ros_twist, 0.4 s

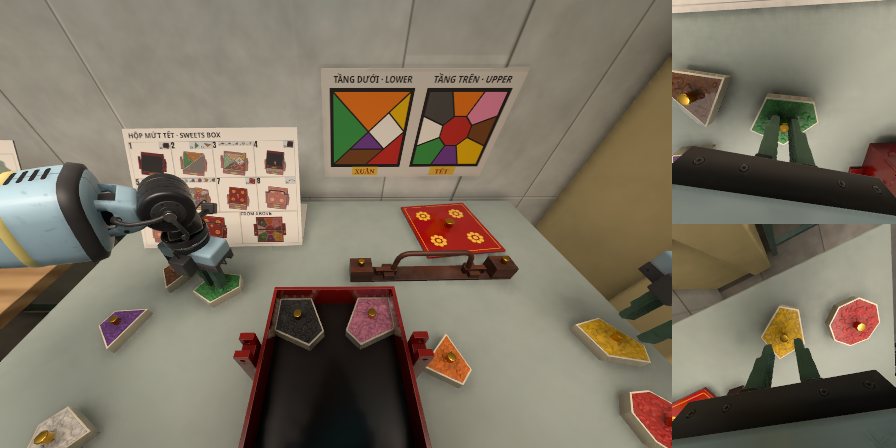R 387 -505 80, 0 0 -100, -99 16 0, 29. L 500 260 39, 0 0 -100, -25 -97 0, 14. Base. Head 0 41. Camera 219 0 450, 75 0 -66, 0 -100 0

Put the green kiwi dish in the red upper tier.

right_twist: {linear: {x: 0.000, y: 0.000, z: 0.000}, angular: {x: 0.00, y: 0.00, z: 0.00}}
right_gripper: {position: 0.029}
left_twist: {linear: {x: 0.000, y: 0.000, z: 0.017}, angular: {x: 0.00, y: 0.00, z: 0.00}}
left_gripper: {position: 0.000}
cmd_vel: {linear: {x: 0.000, y: 0.000}, angular: {z: 0.000}}
head: {pan: 0.00, tilt: 0.00}
